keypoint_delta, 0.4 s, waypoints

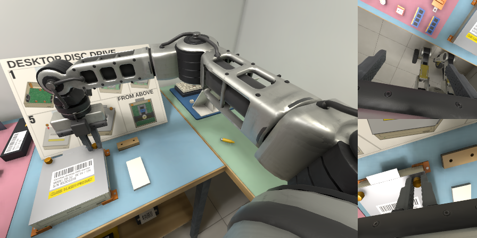R -249 337 307, 0 100 0, 91 0 40, 14. L -407 136 6, 0 100 0, 77 0 64, 110. Head -40 38. Camera 393, 0 62 79, 100 0 0

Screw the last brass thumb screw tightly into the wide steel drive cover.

R501500501507500529492500471 L500500500500500501500499500 E501500
